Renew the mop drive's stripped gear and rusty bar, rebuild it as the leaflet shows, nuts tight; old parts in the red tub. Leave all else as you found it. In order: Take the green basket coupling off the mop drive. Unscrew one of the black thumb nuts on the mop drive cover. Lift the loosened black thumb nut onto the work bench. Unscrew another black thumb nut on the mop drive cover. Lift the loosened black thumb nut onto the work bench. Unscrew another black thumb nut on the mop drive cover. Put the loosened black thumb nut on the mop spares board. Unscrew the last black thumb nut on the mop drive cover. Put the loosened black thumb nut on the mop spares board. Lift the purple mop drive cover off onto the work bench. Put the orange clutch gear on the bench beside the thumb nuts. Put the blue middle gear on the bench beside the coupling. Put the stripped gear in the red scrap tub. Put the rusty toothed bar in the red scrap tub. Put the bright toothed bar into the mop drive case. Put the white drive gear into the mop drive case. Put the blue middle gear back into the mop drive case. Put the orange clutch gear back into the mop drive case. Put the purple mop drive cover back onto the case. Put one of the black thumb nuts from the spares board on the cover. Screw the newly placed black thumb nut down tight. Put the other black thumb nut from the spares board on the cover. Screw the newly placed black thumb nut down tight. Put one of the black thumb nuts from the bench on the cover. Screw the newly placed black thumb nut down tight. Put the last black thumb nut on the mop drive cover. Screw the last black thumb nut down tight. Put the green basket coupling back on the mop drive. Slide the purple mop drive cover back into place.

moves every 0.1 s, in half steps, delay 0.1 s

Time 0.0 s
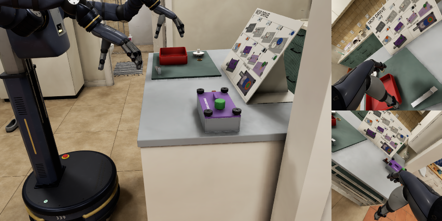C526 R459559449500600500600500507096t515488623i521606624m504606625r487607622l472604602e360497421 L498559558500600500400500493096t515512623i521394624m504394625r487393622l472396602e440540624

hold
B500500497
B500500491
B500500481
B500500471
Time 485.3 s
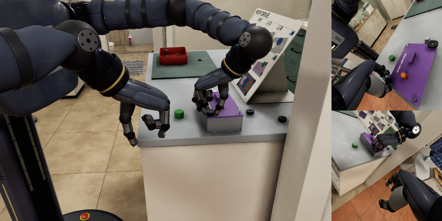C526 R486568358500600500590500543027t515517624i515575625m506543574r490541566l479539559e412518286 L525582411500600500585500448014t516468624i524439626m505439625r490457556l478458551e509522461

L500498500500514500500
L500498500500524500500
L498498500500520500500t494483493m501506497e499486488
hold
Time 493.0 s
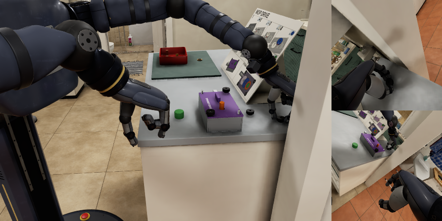C526 R486568358500600500590500543027t515517624i515575625m506543574r490541566l479539559e412518286 L581595421500600500411500545019t515473624i524439626m507439625r490460566l479461559e507519487

Lt501488497i499505498m499505498
Lm500506498r500500497l501499497
Lt501489497i499506498r500500497l501500497
hold
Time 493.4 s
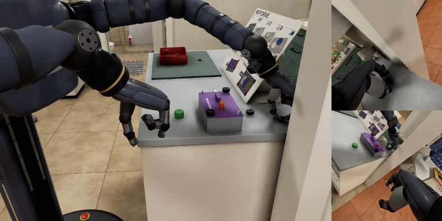C526 R486568358500600500590500543027t515517624i515575625m506543574r490541566l479539559e412518286 L581595421500600500411500545016t515470624i524439625m506440625r490460562l479460556e507519487

Lt501488497r500500497l500500498
Li499506498l500500498e500492496
Lt501487496i499507498m500507497r500499497e501480488
Ll500499498e500468480
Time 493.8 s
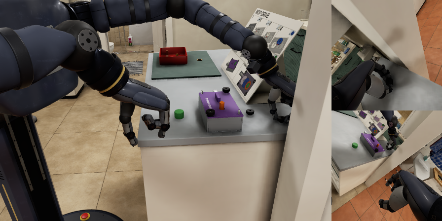C526 R486568358500600500590500543027t515517624i515575625m506543574r490541566l479539559e412518286 L581595421500600500411500545016t515470624i524439625m506440625r491460559l479460553e507517486

L500502500e500466476
Lt501486496i498507498r499499499e498468476
Lr499499499l500499499e500470472
hold
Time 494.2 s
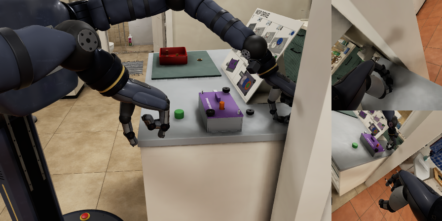C526 R486568358500600500590500543027t515517624i515575625m506543574r490541566l479539559e412518286 L581595421500600500411500545016t515470624i524439625m506440625r490459557l479460552e507512482

Lt501485496r500499499e499490490
Li499508497r500498499l500499500
Lt502484495m499508497
hold
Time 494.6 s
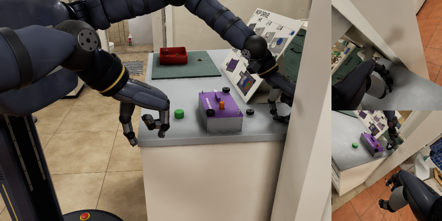C526 R486568358500600500590500543027t515517624i515575625m506543574r490541566l479539559e412518286 L581595421500600500411500545016t515470624i524439625m506440625r490458556l478459551e507508479

hold
L500496500
L500490500e499502510
L500478500e498502518
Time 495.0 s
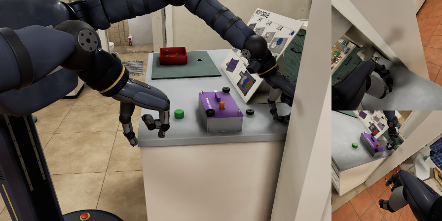C526 R486568358500600500590500543027t515517624i515575625m506543574r490541566l479539559e412518286 L581594421500600500411500545015t515470624i524439625m506441625r490457556l478458551e506509480

L498462502500498500500e496496522
L492432503500482500500e490476525
L483412507500462500500e484460527
L459418517500444500500e483464534
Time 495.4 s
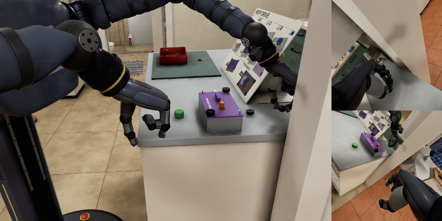C526 R486568358500600500590500543027t515517624i515575625m506543574r490541566l479539559e412518286 L579581422500600500405500532015t515470624i524439625m506441625r490457556l478458551e504504486

L440438529500430500500e483478540
L429460538500422500500e491498533
L421480543500414502500e495498516
L415496543502410502500e499490492
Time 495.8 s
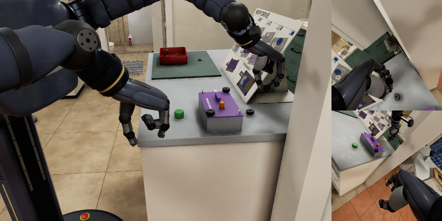C526 R486568358500600500590500543027t515517624i515575625m506543574r490541566l479539559e412518286 L566572429501600499402500483015t515470624i524439625m506441625r490457556l478458551e502501492

L415500541502410502500e500486482
L413502541502410502500e500488482
L411502542502410504500e503496486
L408504546500410504500e499492492
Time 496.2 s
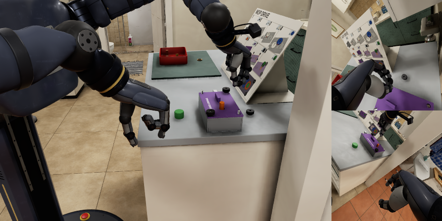C526 R486568358500600500590500543027t515517624i515575625m506543574r490541566l479539559e412518286 L545571439501600499442500419015t515470624i524439625m506441625r490457556l478458551e502499491

L402506550500412504500e494490504
L409508546502426504500e495498514
L431512536502448504500i498509497e498506518
L456516522500470504500
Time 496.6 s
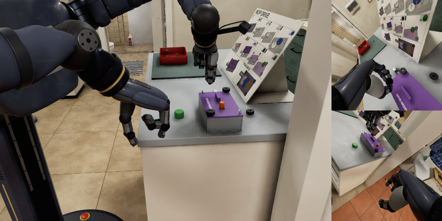C526 R486568358500600500590500543027t515517624i515575625m506543574r490541566l479539559e412518286 L527572449501600500492500400015t515470624i524439625m506441625r490457556l478458551e500498494

L477518512500484502500
L490514505
L496510500500498502500
hold
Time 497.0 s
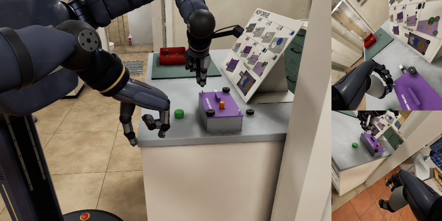C526 R486568358500600500590500543027t515517624i515575625m506543574r490541566l479539559e412518286 L524576450501600500499500400015t515470624i524439625m506441625r490457556l478458551e501500495

hold
L500502500
hold
hold
hold
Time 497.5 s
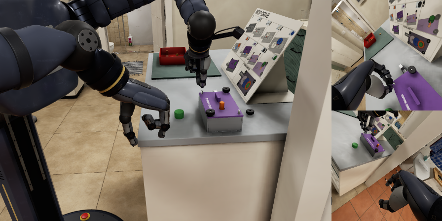C526 R486568358500600500590500543027t515517624i515575625m506543574r490541566l479539559e412518286 L524576450500600500499500400015t515470624i524439625m506441625r490457556l478458551e501500495

L500502500
L500508502
L500510502
L500510502
L500510500
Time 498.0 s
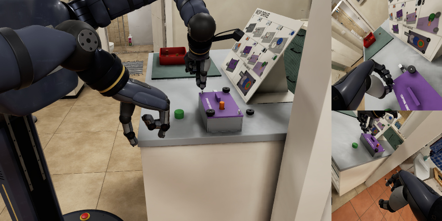C526 R486568358500600500590500543027t515517624i515575625m506543574r490541566l479539559e412518286 L524578450500600500499500400015t515470624i524439625m506441625r490457556l478458551e501501494

L500510500
L500510500
L500508500
L500510500
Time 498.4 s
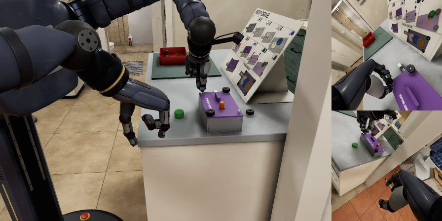C526 R486568358500600500590500543027t515517624i515575625m506543574r490541566l479539559e412518286 L524580450500600500499500400015t515470624i524439625m506441625r490457556l478458551e501502494

L500510500
L500506500
hold
hold
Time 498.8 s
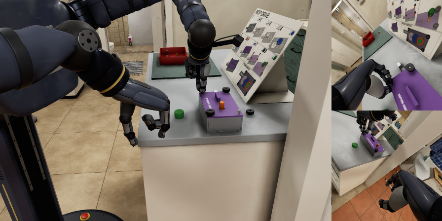C526 R486568358500600500590500543027t515517624i515575625m506543574r490541566l479539559e412518286 L524581450500600500499500400015t515470624i524440625m505441625r490457556l478458551e502502494

L500502502500548500500t501482495i497510497
L500502502500596500500t501482494i497511496e481484536
L498500502500612500500m501508496
L498502500500614500500e467522587
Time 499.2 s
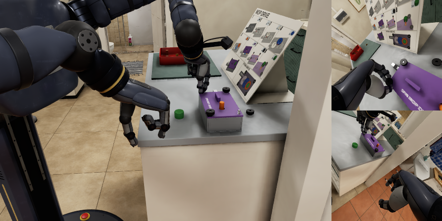C526 R486568358500600500590500543027t515517624i515575625m506543574r490541566l479539559e412518286 L524581450500600500445500416015t515470624i523439625m506441625r490457556l478458551e498500501

L498502500500614500500e457554610
L498502500500614500500e442566617
L498502500500612500500m499507497
L498502500500610498500
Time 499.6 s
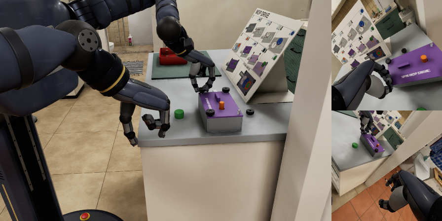C526 R486568358500600500590500543027t515517624i515575625m506543574r490541566l479539559e412518286 L524581450499600500401499486015t515470624i523439625m507441625r490457556l478458551e486512524

L498500500498602498500
L498500502498592500500
L500502502498584500500
L500502502498578498500
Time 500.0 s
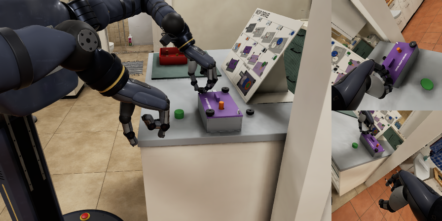C526 R486568358500600500590500543027t515517624i515575625m506543574r490541566l479539559e412518286 L524581450499600500416499555015t515470624i523439625m506441625r490457556l478458551e473520537

L500500502498574498500
L500500502500572500500
L502502502500572500500
L502502502500572500500e519504488
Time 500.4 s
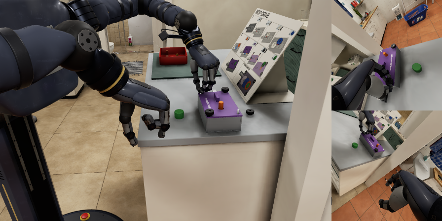C526 R486568358500600500590500543027t515517624i515575625m506543574r490541566l479539559e412518286 L524581450500600501458500591015t515470624i523439625m506441625r490457556l478458551e472521538

L502500502500574500500
L502502502500586502500e544512470
L502502502500598502500
L502502500498606502500
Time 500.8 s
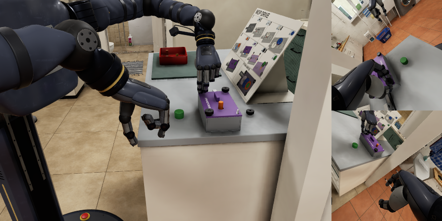C526 R486568358500600500590500543027t515517624i515575625m506543574r490541566l479539559e412518286 L524581451500600501511499599015t515470624i523439625m506441625r490457556l478458551e477522534

L502502498498610500500e570496428
L502500498500580500500
L502500498500534500500
hold
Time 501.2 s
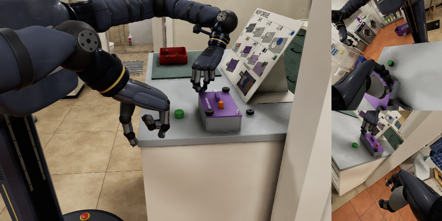C526 R486568358500600500590500543027t515517624i515575625m506543574r490541566l479539559e412518286 L524581450500600500569500572015t516470624i523439625m506441625r490457556l478458551e490522522

L500500502
L500500500t500484495i498510496
L500500500t500493498i499505499m500503499
Lt500501500i500499500m500499500
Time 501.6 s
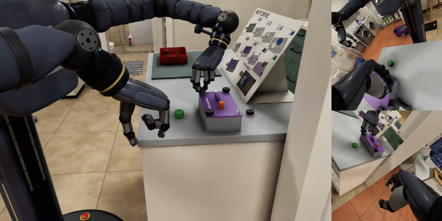C526 R486568358500600500590500543027t515517624i515575625m506543574r490541566l479539559e412518286 L524581450500600500570500572015t515470624i523439625m506441625r490457556l478458551e491522521

L500500502500498500500t500502500i500498500m500498500
L500502502500494500500t500503500i500497500m500497500
L500502502502462500500t500503500i500496500m500496500
L498500502502420500500t500505500i500493500m500490500r500501502l500501501
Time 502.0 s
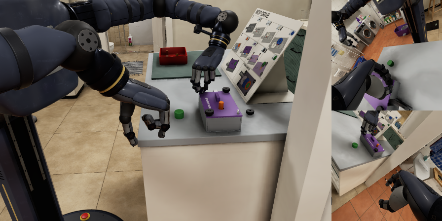C526 R486568358500600500590500543027t515517624i515575625m506543574r490541566l479539559e412518286 L524582450500600501560499580022t515473624i523435625m506438625r490457556l478458551e489522523

L498498502498400500500t500503500i500494500r500500504l501502505
L498498502498398500500i500496500m501494500r500501504l500501503e435500558
L498498500498404500500r500502506l501502506
L498498496500414498500
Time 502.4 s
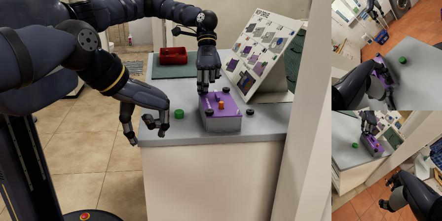C526 R486568358500600500590500543027t515517624i515575625m506543574r490541566l479539559e412518286 L524582451500600500489500599032t515476624i523430625m506429625r490458561l478460555e476523536

L498500498500422498500r500500503
L498500500498426500500r500500502l500500502
L498498500498426500500r500500502
L500498498500426500500
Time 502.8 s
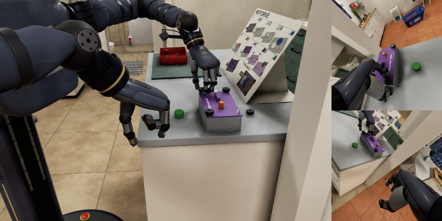C526 R486568358500600500590500543027t515517624i515575625m506543574r490541566l479539559e412518286 L524582451500600500442500582032t515476624i523430625m507429625r490459564l479461559e471524539

L500500498502422500500
L502500500500418500500
L502498500500414498500
L500500498500404500500e569482442
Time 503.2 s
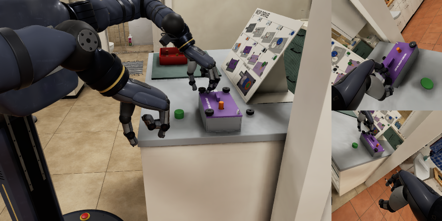C526 R486568358500600500590500543027t515517624i515575625m506543574r490541566l479539559e412518286 L524581451500600500404500527032t515476624i523430625m507429625r490459566l479461559e477523535

L500500498500394500500
L502500498502390500500
L502502498502390502500e578488405
L500502500502390502500e566480400
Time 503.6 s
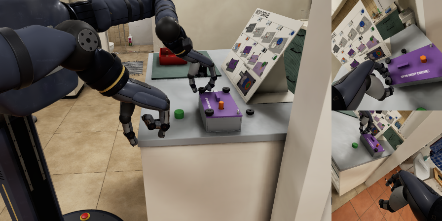C526 R486568358500600500590500543027t515517624i515575625m506543574r490541566l479539559e412518286 L524581450501600499410500457032t515476624i523430625m507429625r490459566l479461559e490521522

L498500500502390504500e550458407
L500500500502390504500e537438411
L500498500502394502500e524440424
L500496500502424502500e512460449
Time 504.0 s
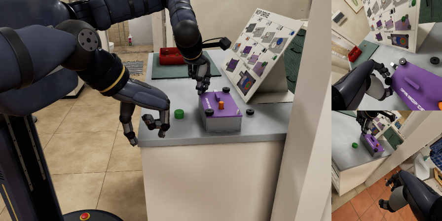C526 R486568358500600500590500543027t515517624i515575625m506543574r490541566l479539559e412518286 L524582450501600499480499402032t515476624i523430625m507429625r490459566l479461559e502509499

L500498500502458502500e504474472
L500500502500482502500
hold
L498500500500500500500
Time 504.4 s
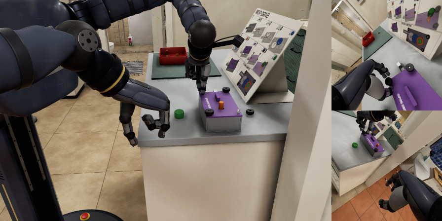C526 R486568358500600500590500543027t515517624i515575625m506543574r490541566l479539559e412518286 L524581450500600500499500400032t515476624i523430625m507429625r490459566l479461559e502506495

hold
hold
Lt500497500i500504500m500503500
Lm500504500
L500500500500502500500t500497500i500504500m500504500
